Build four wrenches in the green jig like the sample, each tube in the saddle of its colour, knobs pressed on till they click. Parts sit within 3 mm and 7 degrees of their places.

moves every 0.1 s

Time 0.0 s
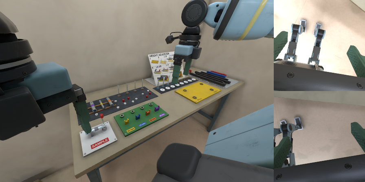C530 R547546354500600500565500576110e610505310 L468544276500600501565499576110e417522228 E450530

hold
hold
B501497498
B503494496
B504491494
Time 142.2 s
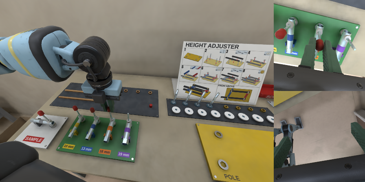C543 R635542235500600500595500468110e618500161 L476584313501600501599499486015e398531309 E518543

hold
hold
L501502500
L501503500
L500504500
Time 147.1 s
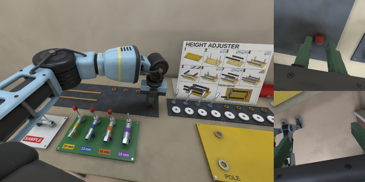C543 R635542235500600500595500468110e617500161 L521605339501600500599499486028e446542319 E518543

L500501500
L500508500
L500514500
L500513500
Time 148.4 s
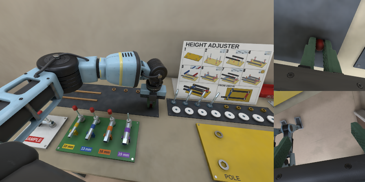C543 R635542235500600500595500468110e617500161 L521611339501600500599499486015e447545319 E518543

L497490496
L492480491
L484473483
L477471475
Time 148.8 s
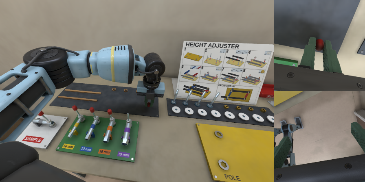C543 R635542235500600500595500468110e617500161 L516602334501600501599499486015e441541319 E518543

L473470471e467478498
L472469470
L473469470
L473472470
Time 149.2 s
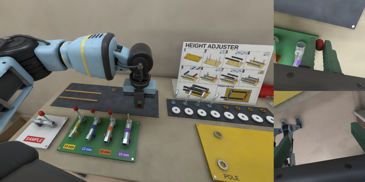C543 R635543235500600500595500468110e618501161 L504589321501600501599499486015e427533318 E518543

L473477471
L475484474
L483495481
L491504490
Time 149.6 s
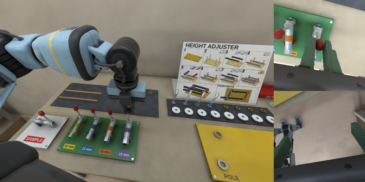C543 R635543235500600500595500468110e618501161 L495584311501600501599499486015e417530316 E518543

L496505496
L499502499
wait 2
L500501500
L500503500
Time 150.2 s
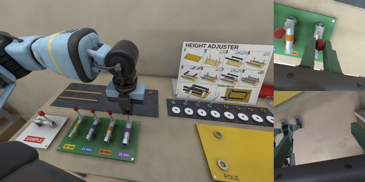C543 R635543235500600500595500468110e618501161 L494585311501600500599499486015e416531316 E518543

L500504500
L500505500
L500507500
L500508500
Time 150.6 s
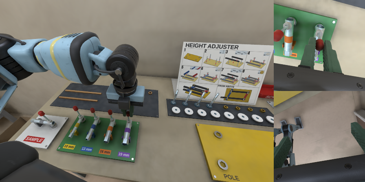C543 R635543235500600500595500468110e618501161 L494588311501600500599499486015e416532316 E518543

L500508500
L500509500
L500510500
hold
